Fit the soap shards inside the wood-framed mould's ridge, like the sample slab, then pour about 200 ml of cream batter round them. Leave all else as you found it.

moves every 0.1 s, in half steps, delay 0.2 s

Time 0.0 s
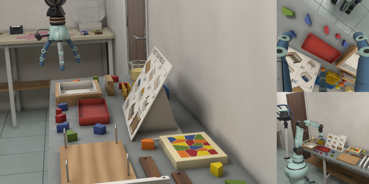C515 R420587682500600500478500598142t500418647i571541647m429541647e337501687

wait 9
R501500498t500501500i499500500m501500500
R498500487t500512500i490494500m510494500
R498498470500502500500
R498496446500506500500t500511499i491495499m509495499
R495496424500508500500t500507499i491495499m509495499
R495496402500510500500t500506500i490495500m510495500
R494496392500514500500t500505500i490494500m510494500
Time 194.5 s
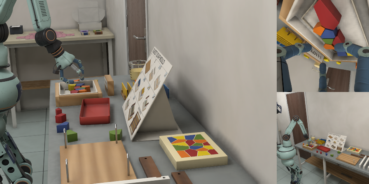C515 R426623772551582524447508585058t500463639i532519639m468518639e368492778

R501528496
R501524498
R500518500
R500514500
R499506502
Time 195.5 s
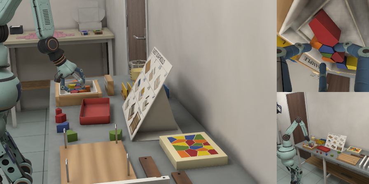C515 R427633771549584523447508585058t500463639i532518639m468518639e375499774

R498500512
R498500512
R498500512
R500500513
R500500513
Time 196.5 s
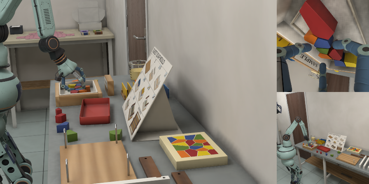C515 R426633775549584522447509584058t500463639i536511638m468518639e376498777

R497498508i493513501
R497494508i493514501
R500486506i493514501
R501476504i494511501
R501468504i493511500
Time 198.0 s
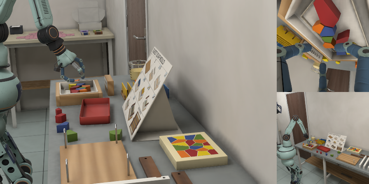C515 R426622776549584523447508584058t500463639i532519639m468518639e366490782

R498484506502496501500t500487501i511507502m489507502
R496490511504496501500
R495498515504496501500
R494506517
R495510515502498501500
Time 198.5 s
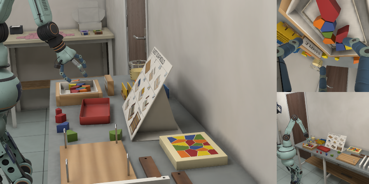C515 R425618778548584527444505583103t500440646i551530647m449530647e364488783

R497508509
hold
hold
hold
hold
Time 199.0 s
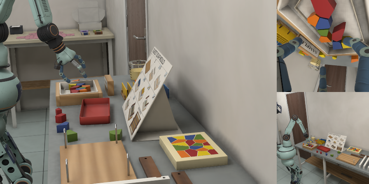C515 R424620781547584528443504582103t500440646i551530647m449530647e365489783

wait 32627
R498512499
R496522499
R498526499
R498528499
R498528499
R500526500
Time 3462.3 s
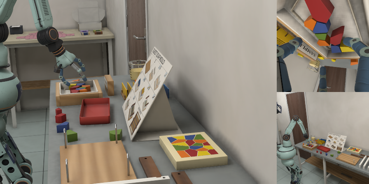C515 R424625781547584528443504582103t500440646i551530647m449530647e369492781

R500520500
R500512500
R502506501
R502504501
R506502502
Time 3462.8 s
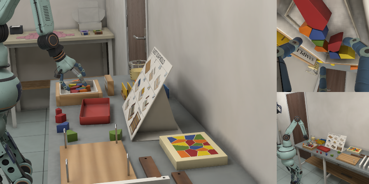C515 R424630781547584528443504582103t500440646i551530647m449530647e373495779

R508500501
R511500500
R513500500
R513500498
R511500498
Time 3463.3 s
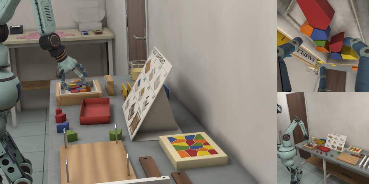C515 R426630781547584528443504582103t500440646i552530647m449530647e374496779

R510500495
R511500493
R510500491
R508500490
R505500491
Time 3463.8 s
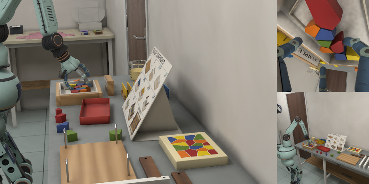C515 R429630780547584528443504582103t500440646i552530647m449530647e375497779

R505500493
R504500495
R503500497
R501500498
hold
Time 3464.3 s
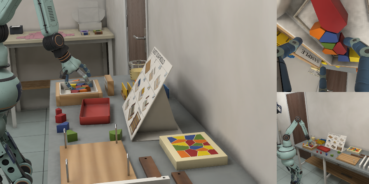C515 R430630778547584528443504582103t500440646i552530647m449530647e375497778

R498496499
R496492499
R498484499
R500474500
R500468500
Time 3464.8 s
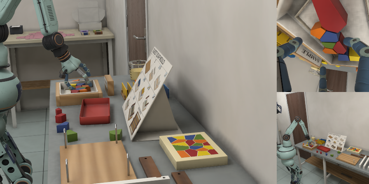C515 R430629777547584528443504582103t500440646i552530647m449530647e374497778

R500466500
R500468500
R500472500
R500484500
hold
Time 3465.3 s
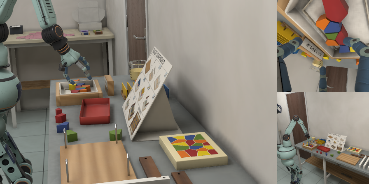C515 R430619777547584528443504582103t500440646i552530647m449530647e367491782

hold
R506490506496494499500t500509500i495497500m505497500
R512482519492488499500t500515500i490494500m510494500
R527484544483474500500i490494500m510494500
R543492564474460501500t500507500i490494499m510494499
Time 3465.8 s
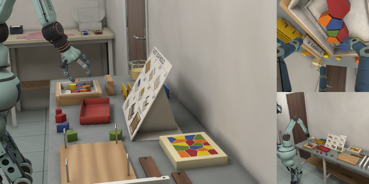C515 R431617779546584528440507579093t500447647i548528647m452528647e366489784

R556498580466444500500t500503500i490494494m510494494
R559502583461434501500t500509493i490494491m510494491
R558504580461430501500t500511489i488493487m511493487
R555504573465430502500t500512487i491495491m509495491
R555506566468428506500t500509492i496498495m504498495
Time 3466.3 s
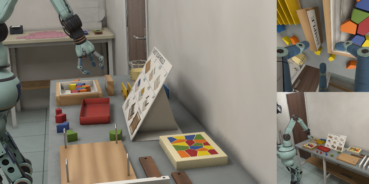C515 R443616798533592521411524539061t500460643i533519640m467519640e370490794

R558510563469426508500i501501500m499501500
R559512560473428509500t500500504i497498498m503498498
R556514556478430509500t500494504i498499499m502499499
R551518552482436508500t500500498
R546522549486444510500t500500497i498499499m502499499
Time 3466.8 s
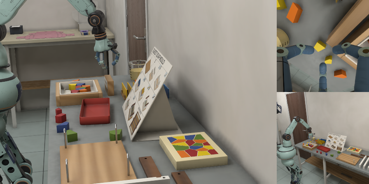C515 R460619817514599509409517461045t500468637i525515632m474515632e385502807

R526526539490454509500t500504496i495497498m505497498
R503530527494464506500t500500499i499499500m501499500
R476536513494466506500t500502498i497498499m503498499
R459542502494464506500t500499500i501501501m499501501
R466540500495472507500t500502499i498499499m502499499
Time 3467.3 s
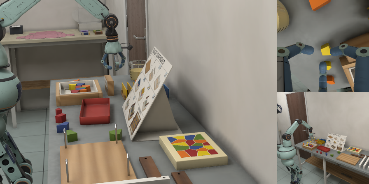C515 R464627826503600502434504425039t500470633i523513631m477513632e394513813

R481532500498482506500t500501500i503502501m497502501
R492518499t500501500
hold
hold
hold
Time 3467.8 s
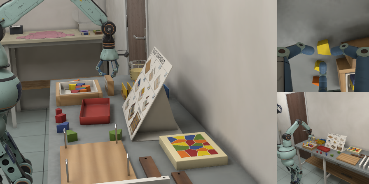C515 R458634826499600500446500416041t500471632i524514632m476514632e395515814

R502508501498502499500
R502516501499504497500
R500518500
R498518499500502500500
R500518500
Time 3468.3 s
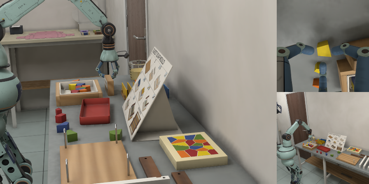C515 R459637826501600500444500417042t500471632i525515632m475515632e396516815

R500516500
R500512500
R500508500
hold
hold
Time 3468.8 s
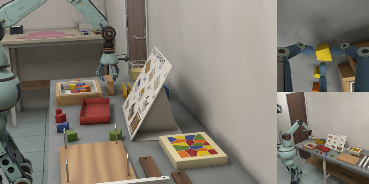C515 R458640826500600500444500417042t500471632i525515632m475515632e397518815

Rt500506500i496498500m504498500
hold
Ri496498500m504497500
Rt500503500i496497500m504497500
Ri496497500m504497500
Rt500499500i499499500m501499500
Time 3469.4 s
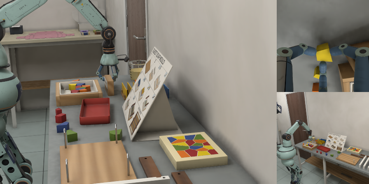C515 R458640826500600500444500417033t500476632i522513632m478513632e397518815

Rt500500499i498499498m502499498
Rt500502498i495497497m505497497
Rm504498497
Rt500504498m505497498
Rm504497498
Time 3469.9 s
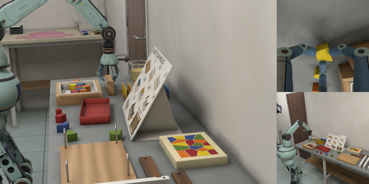C515 R458640826500600500444500417031t500476632i520511632m480511632e397518815

R500498500i494497497
R500492500
R500486500
R500480500
R500472500
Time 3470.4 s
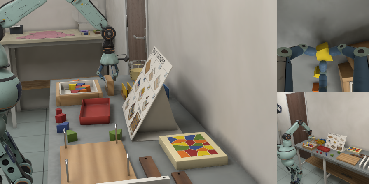C515 R458640826500600500444500417031t500476632i520511632m481511632e397518815

R500466500
R500468500
R500472500
R500484500
hold
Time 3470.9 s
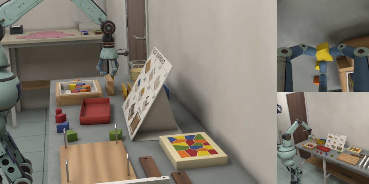C515 R458632826501600500444500417031t500476632i520511632m481511632e393513814

hold
R500486500m503496498
R499470497
R494456487500502500500
R490452475
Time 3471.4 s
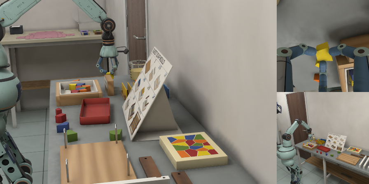C515 R458628826500600500444500417031t500476632i520511632m480511632e392511814

R486454463
R480464455500502500500
R476474442
R472480435499502502500
R470488423499504502500
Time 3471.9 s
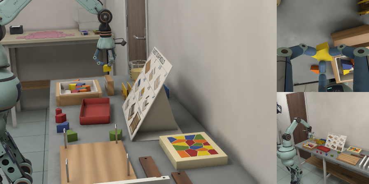C515 R455618818501600500442500418030t500476632i520511632m480510632e386504810

R466496411
R459504402500504500500
R455506395500504500500
R454508392497504501500
R457510395497504501500
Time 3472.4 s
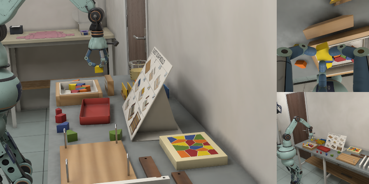C515 R446615795500600500440501420030t500476632i520511632m480510632e380497800

R459514400500504500500
R462518410500504500500
R470526430
R478532449
R487532470497502501500
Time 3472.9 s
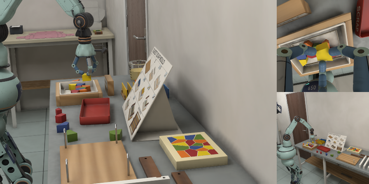C515 R434619767501600501437501422030t500476632i520511632m480510632e376496787

R495530485i496496497
R497518497
hold
hold
hold
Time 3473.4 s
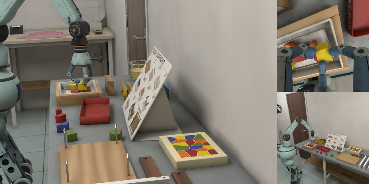C515 R431627760500600500436500423030t500476632i520511632m480510632e379499782

R499506497502504501500
R497512497503508503500
R498514499
R500514500
R499516502
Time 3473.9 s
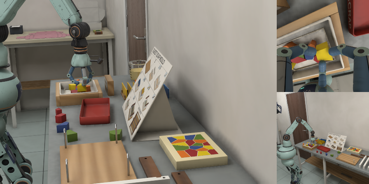C515 R430629759498600501433500425030t500476632i520511632m480510632e380500781

R499518502
R497516503
R497514503
R499510502
R500508500
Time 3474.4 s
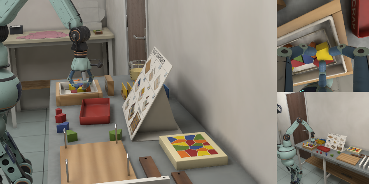C515 R430633760498600501433500425030t500476632i520511632m480510632e383503781

R500508500
R498508499
hold
R501504498t500503499i496497498m502498499
Rt500501500i499499500m501499500
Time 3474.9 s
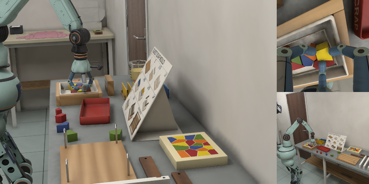C515 R430635760498600501433500425030t500476632i520511632m480510632e384504780

Rt500499500i501501500m499501500
Rt500497500i503502500m498502500
Rm497502500
Rt500498500m497502500
hold
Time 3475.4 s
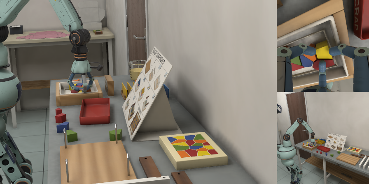C515 R430635760498600501433500425034t500473633i522512632m479511632e384504780

R500494500
R500486500
R498478499
R498472499i500501500m500501500
R500466500
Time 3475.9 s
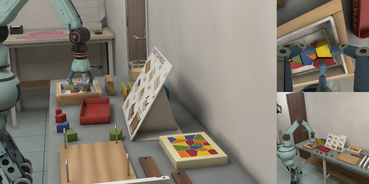C515 R430633760499600501433500425037t500473632i523512632m477512632e383503781

R500468500t500501500
R500480500
hold
hold
hold
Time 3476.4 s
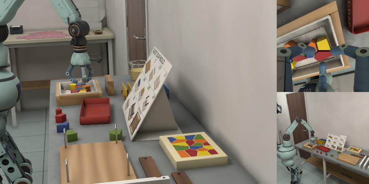C515 R430626760499600501433500425037t500474632i523513632m477513632e379499782

R502498511500492500500t500501500i499499500m502499500
R504494525500480500500t500503499i496497498m505498498
R504496542500464500500t500501500i499499500m501499500
R506498555500448500500t500503499i496498498m503498498
R508500560503434499500t500499500i500500501m500500501
R509500563503424499500t500502499i497499499m503498499
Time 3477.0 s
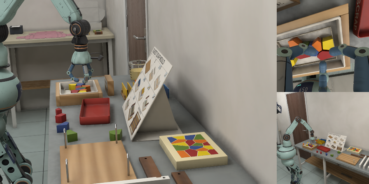C515 R430626766498600500450499413032t500476632i521512632m479512632e379498787

R508500560503422499500t500500501i500500501m500500501
R507500558503422499500t500503500i497498499m503498499
R506500555501422498500t500500501i501501501m499501501
R506500553501420498500
R507500551502422501500
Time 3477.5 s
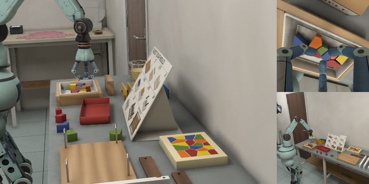C515 R433626783499600500520501402027t500478632i519511631m481511631e379497794

R506500549502420501500
R506500547502422501500
R506500549503422499500
R505500551501420498500
R506500549500422500500
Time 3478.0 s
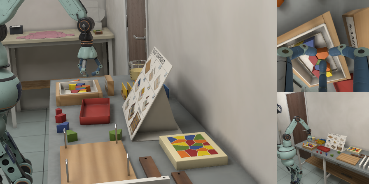C515 R434626797499600500582501443030t500477632i520512632m480512632e380497801

R507500551502422501500
R507500551502422501500
R506502553501420498500
R507504558501420498500
R506508560502422501500
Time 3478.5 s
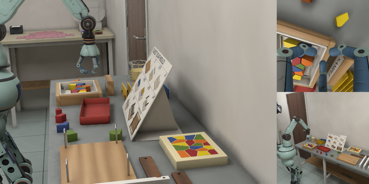C515 R436626811499600500599501513030t500477632i520512632m480512632e380498808

R506514560502426501500
R505522551500436500500
R504528542500448500500
R503530527502464501500
R502528511503476499500
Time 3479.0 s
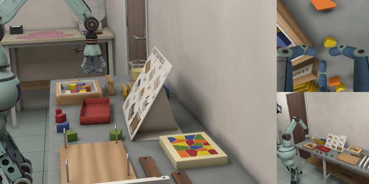C515 R437630826500600499568501573030t500477632i520512632m480512632e384502815

R501516503501488498500
hold
hold
R497508501500498500500
R497516501
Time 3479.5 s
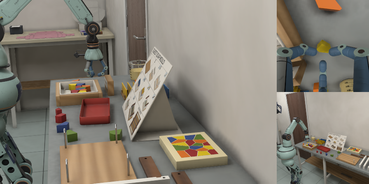C515 R438634829500600500556500583030t500477632i520512632m480512632e386504816

R497520501
R500518500
R500516500
R500514500
R500512500
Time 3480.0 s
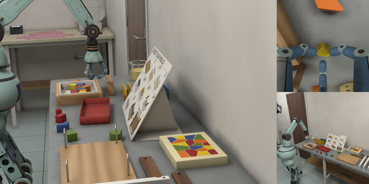C515 R437638829500600500555500583030t500477632i520512632m480512632e387506817

R500508500
hold
hold
Rt500505500i496498500m504498500
hold
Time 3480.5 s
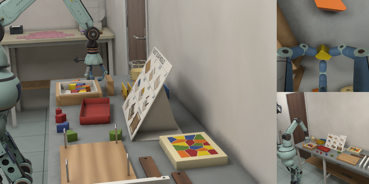C515 R437641829500600500555500583030t500477632i520512632m480512632e389508817

Rt500505500i496497500m504497500
Rt500504500i496497500m504497500
Ri496497500m504497500
Rt500500499i498499499m502499499
Rt500502497i495498496m505497496
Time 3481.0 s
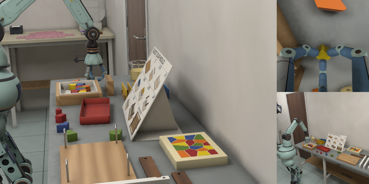C515 R437640829500600500555500583021t500482633i516509634m484509634e389508817

hold
hold
hold
Rt500502499i495499497
R500496500
R500492500
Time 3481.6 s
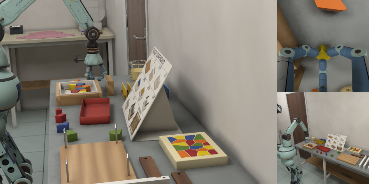C515 R437641829500600500555500583021t500482632i517509632m484509633e389508817

R500486500
R500480500
R500472500
R500468500
R500468500
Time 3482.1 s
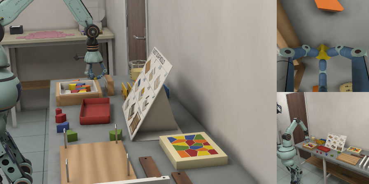C515 R437636829500600500555500583021t500481632i516509632m484509633e386505817

R500474500
R500484500
hold
hold
R501488498499506502500
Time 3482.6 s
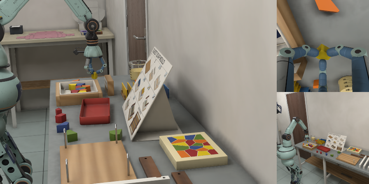C515 R437630829500600500555500583021t500481632i516509632m484509633e383502816

R501472496499516502500
R502460490500526500500
R500454481500536500500
R501458468500544500500
R500464458500550500500
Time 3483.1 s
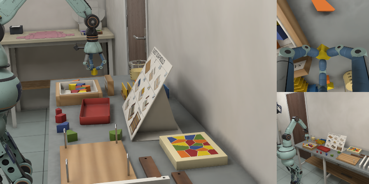C515 R437622827500600500570500571021t500481632i516509632m484509633e379498814

R501472449500558500500i494500497
R499480442499564502500
R500488436499570502500
R501496432498576499500m506497496
R501500432498578499500
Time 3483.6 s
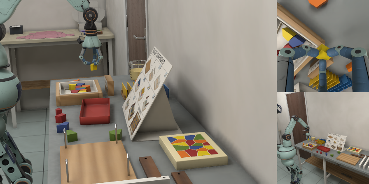C515 R437616812499600501598501522021t500482632i516509632m483509633e376494807

R500502436497576501500
R500504436499576502500
R499508432498580499500
R499510432498578499500
R499510432497576501500
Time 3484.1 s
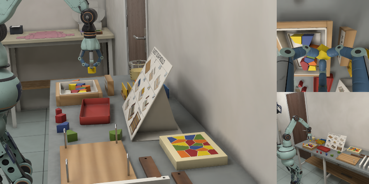C515 R438617793499600500586501449021t500482632i516509632m483509633e376494799

R500514428497574501500
R499520432498568499500
R499528442498556499500
R498532457498542499500
R499532474500530500500t500501500
